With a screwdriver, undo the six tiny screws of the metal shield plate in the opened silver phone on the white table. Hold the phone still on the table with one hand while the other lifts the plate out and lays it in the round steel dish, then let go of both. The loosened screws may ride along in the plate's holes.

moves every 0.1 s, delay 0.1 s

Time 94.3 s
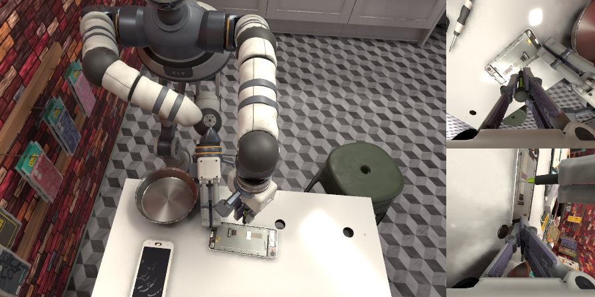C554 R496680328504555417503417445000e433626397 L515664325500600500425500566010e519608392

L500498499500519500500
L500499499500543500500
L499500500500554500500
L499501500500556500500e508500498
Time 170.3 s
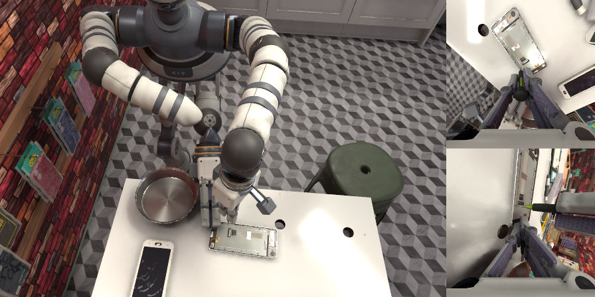C554 R496680328505555417503417445000e433626397 L507664326496600502426498433010e526611390

L500501499498557501500
R500503500 L500502499498554501500
L500502499499535501500
R500504500 L500502499499514500500
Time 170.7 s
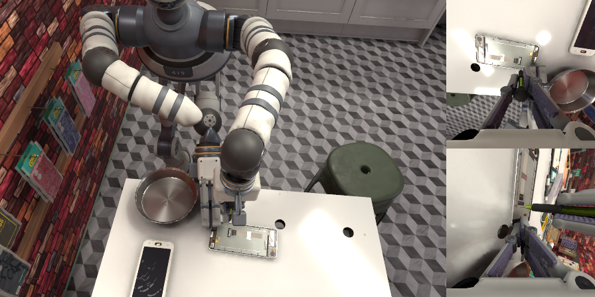C554 R496680328504556417504417445000e433626397 L507664326496600502400496506010e528614389

L500503500
L500504500500500500500
hold
hold
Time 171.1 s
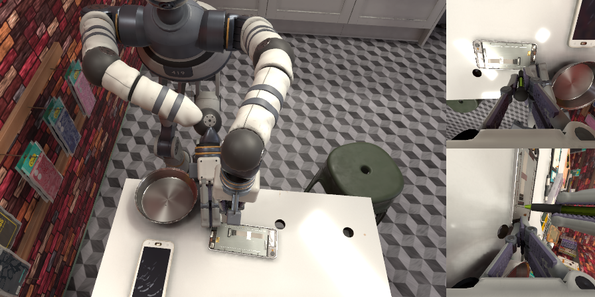C554 R496680328505555417504417445000e433626397 L507664326496600501400496509010e529613390

L500504499
hold
hold
hold
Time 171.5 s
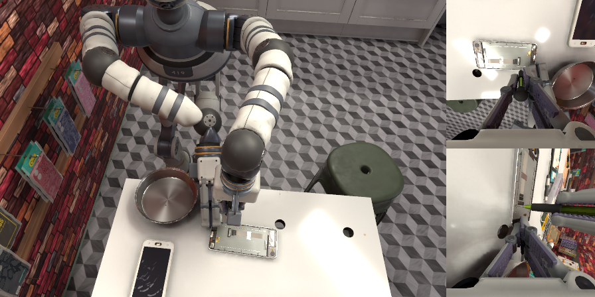C554 R496680328505555417503417445000e433626397 L507664326496600501400496509010e528613389

hold
hold
L500504500501477500500
L500504500502454499500
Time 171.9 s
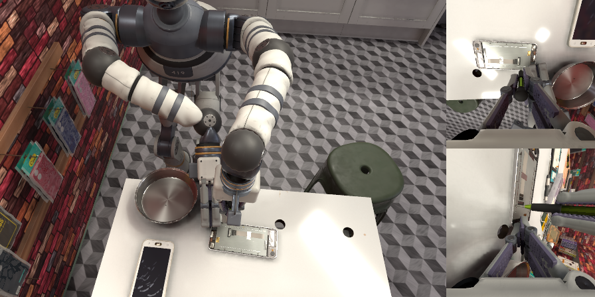C554 R496680328505555417503417445000e433626397 L507664326496600501400496506010e528613389

L500504500503442499500
L499504500503442499500
L499504500503441499500
L499504500503441499500
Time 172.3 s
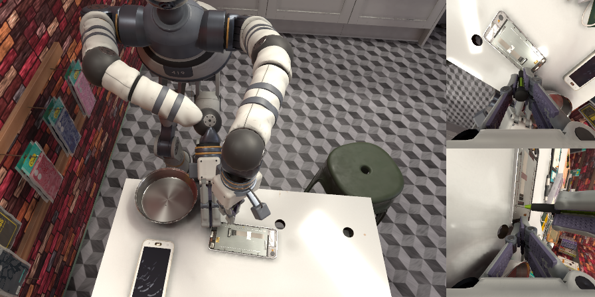C554 R496680328504555417504417445000e433626397 L507664326496600501425497434010e528612390

L499504499503441499500
L499504499503441499500
L499504499503441499500e498501500
L499504499503441499500
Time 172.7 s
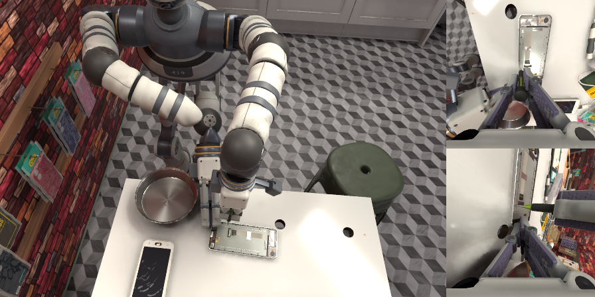C554 R496680328504555417503417445000e433626397 L507664326496600501498501400010e526610391

L499504499502442499500
L499504499502442499500
L499504499503441499500
L500504498503441500500
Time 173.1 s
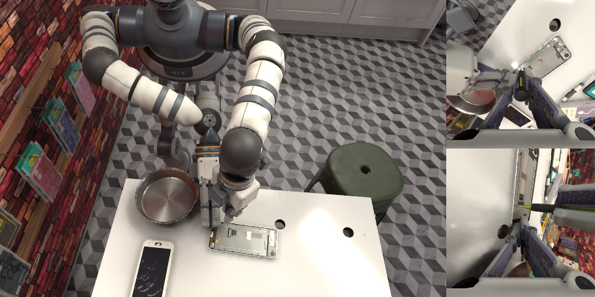C554 R496680328504555417503417445000e433626397 L506664326496600501572503430010e524610391

L500504498503441499500
L499504499502441499500
L499504499502442499500
L500504498502441499500
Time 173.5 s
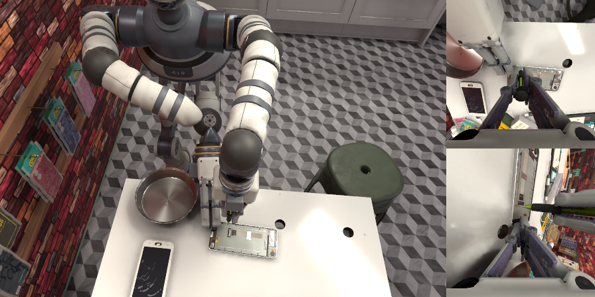C554 R496680328504555417503417445000e433626397 L506664326496600501600504505010e522609391

L500504498503441499500
L500504498503442499500
L500504499502442499500
L501504499502441499500
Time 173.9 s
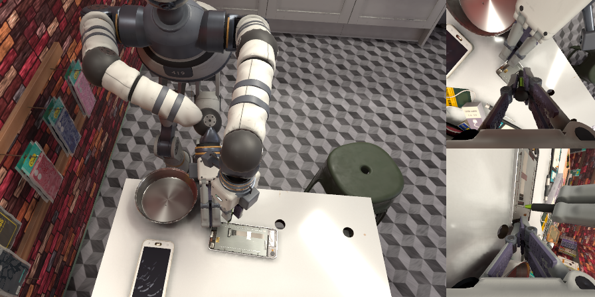C554 R496680328504555417503417445000e433626397 L506664326496600502565501576010e519609391

L501504499503440499500
L501504499503440499500
L500504499503441498500
L500504499502442499500
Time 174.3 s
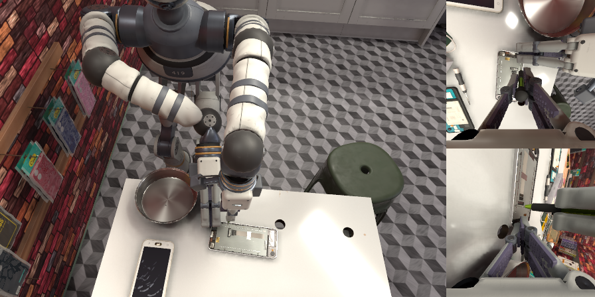C554 R496680328504555417503417445000e433626397 L507664326496600501487498599010e517609392

L501504500502442499500
L501504500502444499500
L500504499502464499500
L500504499501485499500
